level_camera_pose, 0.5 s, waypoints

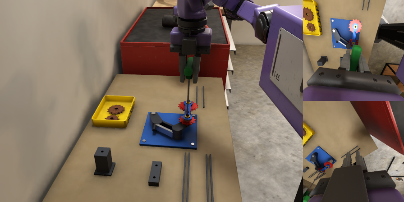R 111 321 947, 0 100 0, 58 0 81, 17. L 88 317 647, -1 100 0, 97 1 -23, 21. Base. Camera 506, -2 51 86, 100 3 0
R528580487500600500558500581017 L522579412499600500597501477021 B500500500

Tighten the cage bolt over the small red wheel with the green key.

L522580412499600500597501477000
